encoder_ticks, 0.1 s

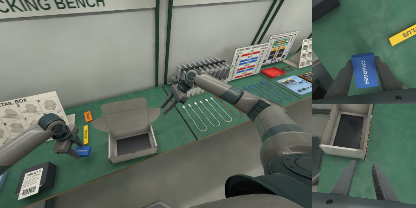R joints 46 51 -48 97 92 -76 -52, 599 -247 192, 4 57 -82, 100 -9 -2, 39. L joints 48 44 -64 105 61 -92 124, 553 265 89, 0 1 -100, 95 -32 0, 49. Torso joints 827. Base. Camera 132 -28 773, 65 -24 -72, -34 -94 0
2567,2632,1503,3152,3098,1188,1456,39,2597,2550,1319,3239,2737,1001,3464,49,827,0,0,2048

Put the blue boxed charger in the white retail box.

2567,2632,1503,3153,3098,1188,1456,39,2598,2480,1321,3296,2722,934,3615,30,827,0,0,2048
